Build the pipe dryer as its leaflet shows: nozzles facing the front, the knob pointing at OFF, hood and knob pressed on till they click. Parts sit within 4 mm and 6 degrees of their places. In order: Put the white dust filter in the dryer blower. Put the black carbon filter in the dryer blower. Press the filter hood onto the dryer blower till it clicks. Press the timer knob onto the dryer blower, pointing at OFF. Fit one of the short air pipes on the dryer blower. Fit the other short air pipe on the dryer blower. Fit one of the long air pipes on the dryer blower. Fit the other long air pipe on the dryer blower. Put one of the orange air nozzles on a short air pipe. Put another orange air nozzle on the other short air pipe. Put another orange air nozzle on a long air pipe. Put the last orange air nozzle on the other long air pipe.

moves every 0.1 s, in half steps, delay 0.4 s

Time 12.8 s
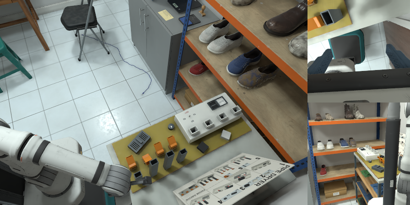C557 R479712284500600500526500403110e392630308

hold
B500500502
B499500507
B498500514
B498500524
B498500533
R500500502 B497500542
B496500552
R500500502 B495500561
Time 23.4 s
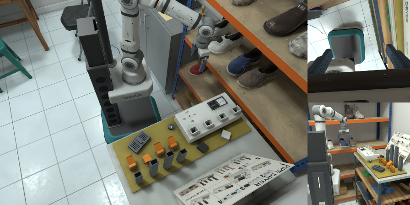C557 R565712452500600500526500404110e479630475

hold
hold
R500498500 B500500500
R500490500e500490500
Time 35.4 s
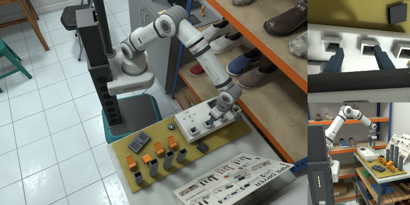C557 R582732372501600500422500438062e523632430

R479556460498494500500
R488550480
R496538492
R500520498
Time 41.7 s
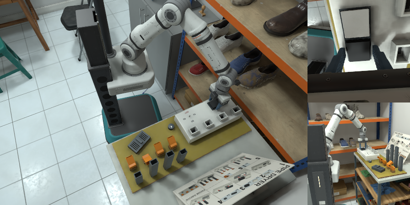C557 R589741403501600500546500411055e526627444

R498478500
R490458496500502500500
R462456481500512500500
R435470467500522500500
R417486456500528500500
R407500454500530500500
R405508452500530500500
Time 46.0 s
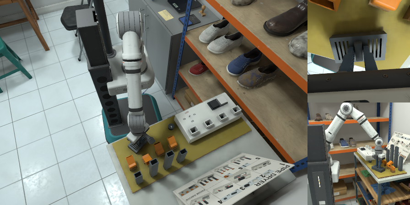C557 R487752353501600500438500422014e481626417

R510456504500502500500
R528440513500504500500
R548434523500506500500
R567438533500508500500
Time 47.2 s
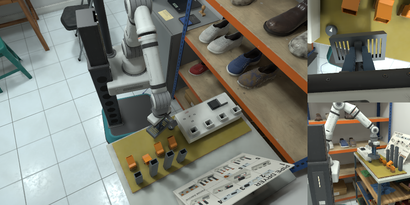C557 R514730367500600500430499429013e489616436

R595492546502510500500
R593494546500510500500
R593494546500510498500
R593494546500510498500
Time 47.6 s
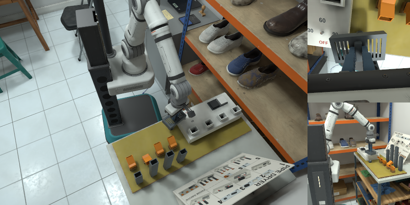C557 R534728377500600499424500435013e495615442

R593494546500510500500
R595494546502510500500
R595492546502510498500
R593496546500510498500
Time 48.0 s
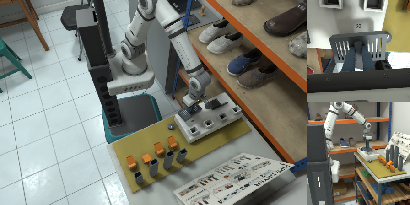C557 R557726389500600499419500441013e505616446

R591498546500510498500
R581504542500510498500
R567510533500508500500
R546518523500506500500
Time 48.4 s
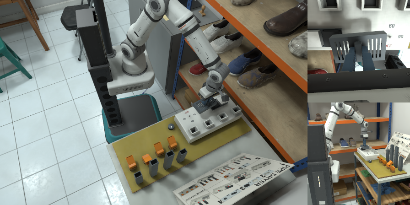C557 R575725397500600500415500447013e512619447

R528522515
R512514506
hold
hold
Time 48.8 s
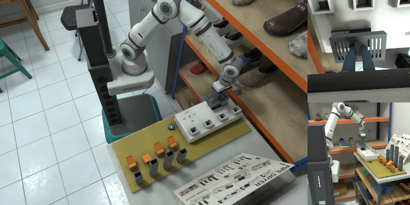C557 R591726406500600499412499453013e521623449

hold
hold
hold
R498500498
hold
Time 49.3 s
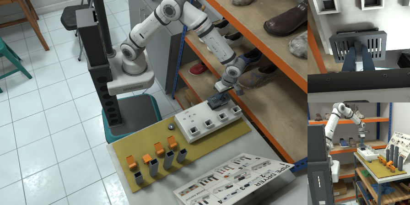C557 R594729407500600500411500454013e524624448

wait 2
R502510498
R504518496
R504522496500500498500
R502520498
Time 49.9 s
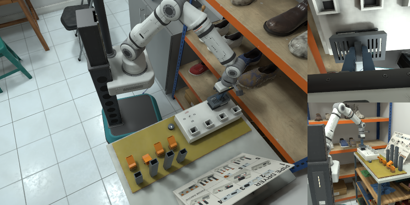C557 R593729407500600500411500454013e524624448

R500518500
R500514500
R500512500
R500514500
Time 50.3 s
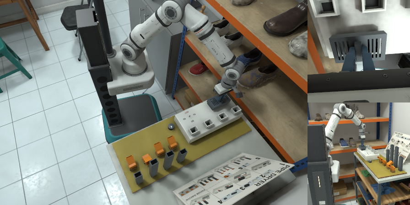C557 R594733406501600500411501454013e526626447

R500514500
R500518500
R500524500
R500530500
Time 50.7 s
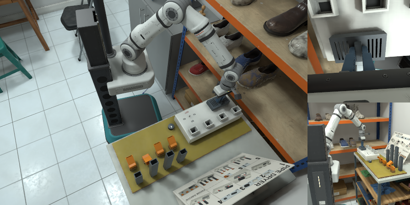C557 R594736406501600500411501454013e527627446

hold
hold
R498518498
R498508498
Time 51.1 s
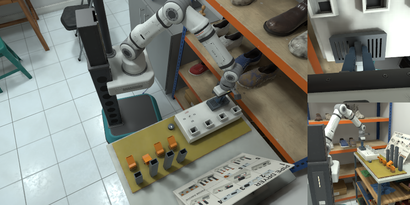C557 R594736406501600500411501454013e528627446

R498502498
R498498498
R498496498
hold
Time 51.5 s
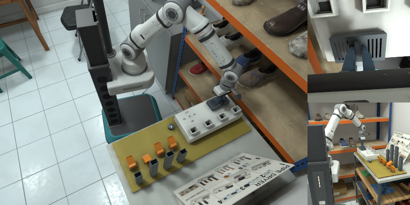C557 R594736406501600500411501454013e527627446

hold
R500498500
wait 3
R498500500500500500512
hold
hold
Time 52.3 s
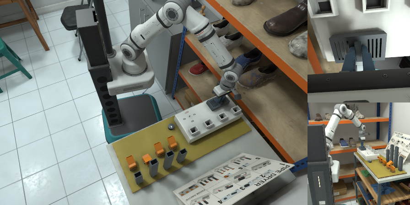C557 R594736406501600500411501454013e527627446

hold
hold
hold
hold
hold
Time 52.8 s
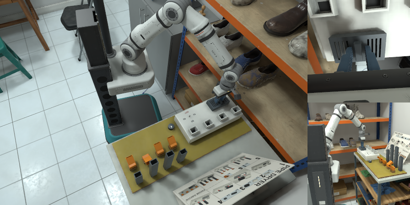C557 R594736406501600500411501454025e527627446

R500476498500500500529
R492454494500494500500
R462456481500476500500
R433476469500458502500
R415494458500448502500
R409508456500442500500
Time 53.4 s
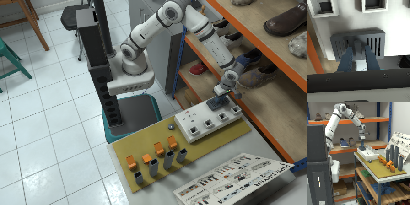C557 R594733406501600500412501453025e527626447

R405516456500440500500
R405518454500440500500
R407520456498440502500
R407520456498440502500
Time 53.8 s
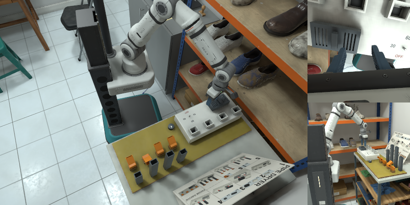C557 R577729398501600500435501424054e515620446

R407520456500440502500
R405520454500440500500
R407524454498442500500
R411528458498444502500
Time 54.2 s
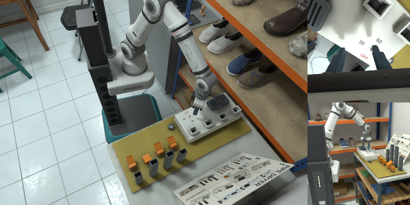C557 R559733389501600500470500405054e509619443

R433540469500456502500
R456548479500470502500
R478548490498486502500
R492538498498496500500
